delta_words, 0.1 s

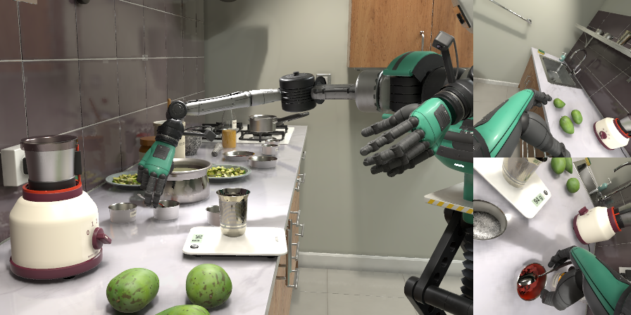R -206 355 1330, -24 94 25, -17 21 -96, 46, tips 15 17 124, 23 77 125, 6 79 125, -10 40 66, -21 39 59. L 216 141 871, -86 44 26, 21 -15 97, 96, tips 15 12 123, 21 -106 124, 4 -106 125, -13 -107 122, -28 -104 102. Camera 1318, 0 19 98, 100 0 0

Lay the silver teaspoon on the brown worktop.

R near 1 tipaway 1 close 1t500500500i500499500m500500500r500500500l501501500
